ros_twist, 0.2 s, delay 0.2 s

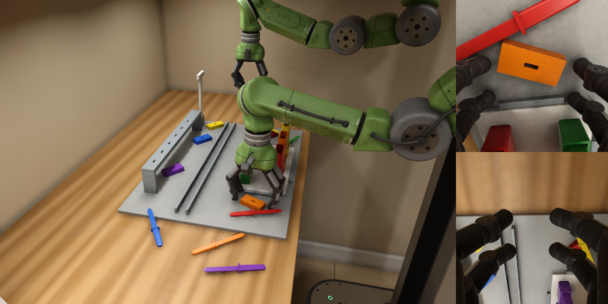R 508 -303 140, 0 0 -100, -100 0 0, 32, tips 18 -24 147, 18 24 146, -18 24 147, -18 -24 147. L 405 155 25, 0 0 -100, 99 -15 0, 73, tips 18 44 147, 18 -45 146, -18 -44 147, -18 44 147. Base. Camera 297 865 549, 21 -85 -49, -97 -24 0

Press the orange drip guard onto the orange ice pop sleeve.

right_twist: {linear: {x: 0.000, y: 0.000, z: 0.000}, angular: {x: 0.00, y: 0.00, z: 0.00}}
right_gripper: {position: 0.033}
right_thumb: {thumb_x: 0.000, thumb_y: 0.000, thumb_z: 0.000}
right_index: {index_x: 0.000, index_y: 0.000, index_z: 0.000}
right_middle: {middle_x: 0.000, middle_y: 0.000, middle_z: 0.000}
right_ring: {ring_x: 0.000, ring_y: 0.000, ring_z: 0.000}
left_twist: {linear: {x: 0.000, y: 0.000, z: 0.000}, angular: {x: 0.00, y: 0.00, z: 0.00}}
left_gripper: {position: 0.057}
left_thumb: {thumb_x: 0.000, thumb_y: 0.003, thumb_z: -0.005}
left_index: {index_x: 0.000, index_y: 0.008, index_z: -0.005}
left_middle: {middle_x: 0.000, middle_y: 0.009, middle_z: -0.005}
left_ring: {ring_x: 0.000, ring_y: -0.006, ring_z: -0.005}
cmd_vel: {linear: {x: 0.000, y: 0.000}, angular: {z: 0.00}}
